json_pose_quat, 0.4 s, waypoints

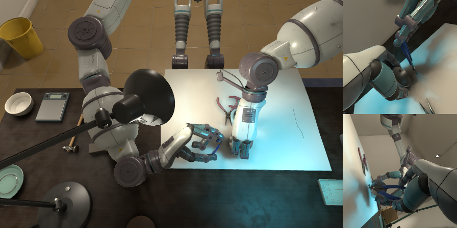R 850 8 110, 6 93 -35, -73 28 62, 28, tips 22 25 153, 22 91 155, 9 55 80. L 802 97 47, 1 10 -100, -99 15 1, 54, tips 22 -20 153, 30 -94 154, 6 -95 154. Camera 1100 -86 741, -50 -5 -87, -3 100 -5
{"right": {"position": [0.850, 0.008, 0.110], "rotation": [0.250, -0.311, 0.762, 0.511], "gripper": 0.028, "thumb": [0.022, 0.025, 0.153], "index": [0.022, 0.091, 0.155], "middle": [0.009, 0.055, 0.080]}, "left": {"position": [0.802, 0.097, 0.047], "rotation": [0.035, -0.651, 0.757, 0.034], "gripper": 0.054, "thumb": [0.022, -0.020, 0.153], "index": [0.030, -0.094, 0.154], "middle": [0.006, -0.095, 0.154]}}

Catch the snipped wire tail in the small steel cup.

{"right": {"position": [0.850, 0.007, 0.111], "gripper": 0.013, "thumb": [0.022, 0.032, 0.152], "index": [0.022, 0.084, 0.154]}, "left": {"position": [0.802, 0.093, 0.045], "rotation": [0.042, -0.651, 0.757, 0.041], "gripper": 0.039, "thumb": [0.023, -0.029, 0.152], "index": [0.030, -0.086, 0.153], "middle": [0.006, -0.093, 0.153]}}
